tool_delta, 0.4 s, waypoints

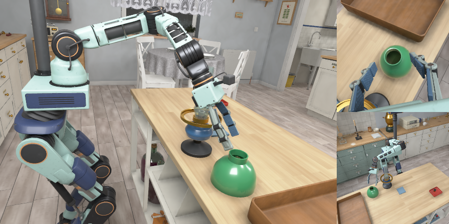R 218 321 620, 53 81 -24, -43 0 -90, 90. Base. Camera 475, 3 38 92, 100 -9 0

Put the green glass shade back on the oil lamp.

R499500524500500500486 B500500500
